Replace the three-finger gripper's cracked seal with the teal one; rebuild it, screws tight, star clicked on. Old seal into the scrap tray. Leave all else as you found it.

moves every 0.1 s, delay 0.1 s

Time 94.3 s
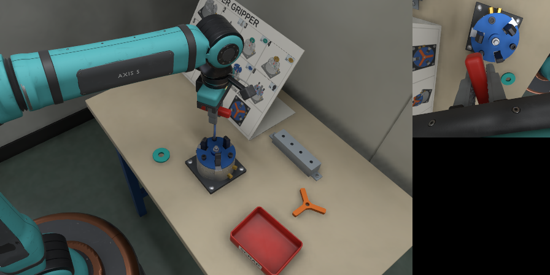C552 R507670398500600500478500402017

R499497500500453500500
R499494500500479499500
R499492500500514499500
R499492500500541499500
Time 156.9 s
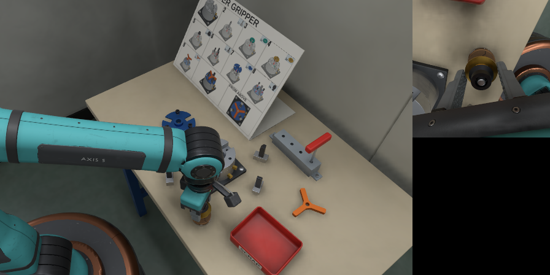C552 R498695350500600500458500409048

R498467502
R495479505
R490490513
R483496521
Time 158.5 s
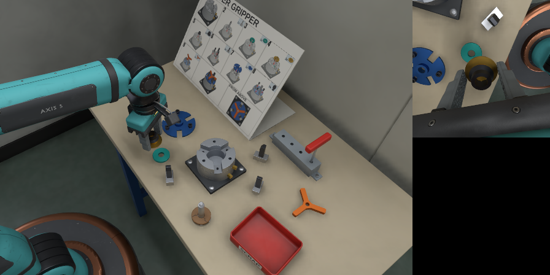C552 R463688397500600499458499409048

R468534543
R472541537
R478543528
R484539519
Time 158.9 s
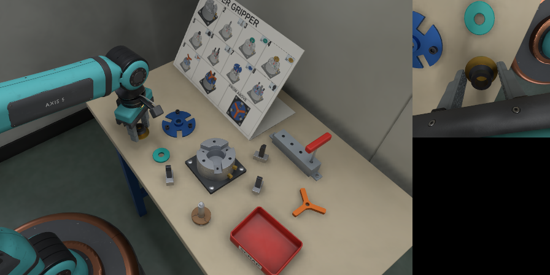C552 R453701411500600499458499409048

R491529510
R496520504
R499511500
R499506499
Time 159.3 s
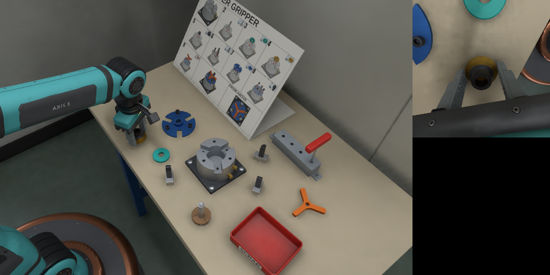C552 R451710413500600500458500409048

hold
hold
hold
R500500500500500500518
hold
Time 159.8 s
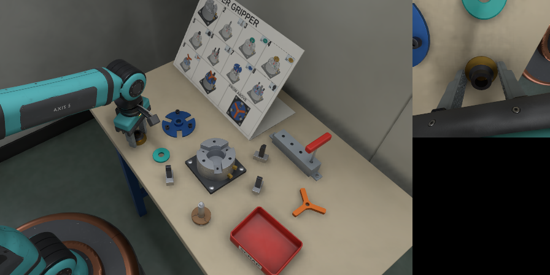C552 R451711413500600500458500409048

hold
hold
R499495499
R499488499
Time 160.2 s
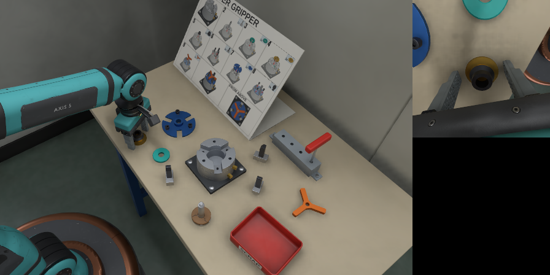C552 R451711413500600500458500409066

R499476499
R499462499
R502452497
R505449492
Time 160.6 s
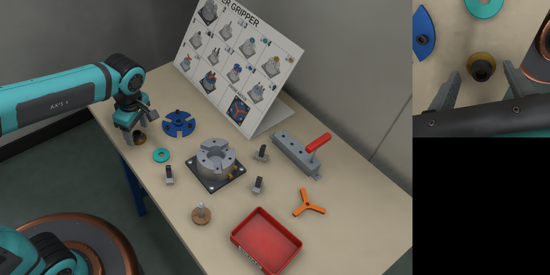C552 R451702413500600500458500409066

R512456483
R519469472
R527483462
R533493454
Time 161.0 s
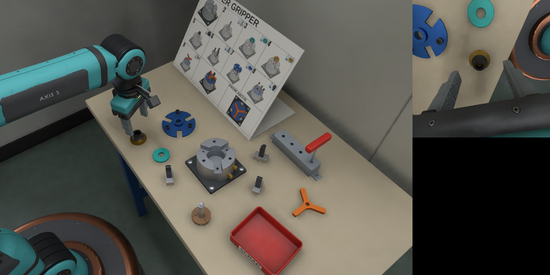C552 R456688407499600500458500409066

R536498450
R538499448
R538500447
R538500447
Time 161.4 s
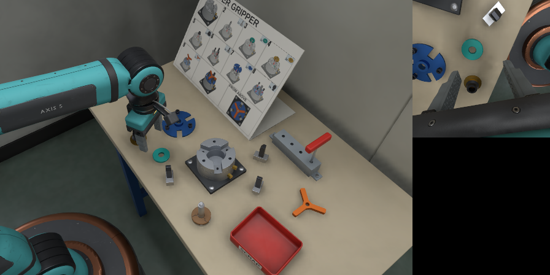C552 R468687390499600501458501409066

R538500447
R538500447
R538500447
R538500447
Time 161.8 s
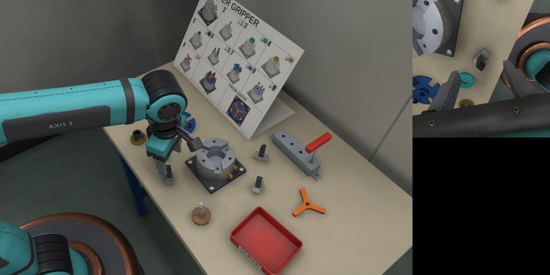C552 R482687372499600501458501409066

R536501449
R532502454
R525504464
R518508475
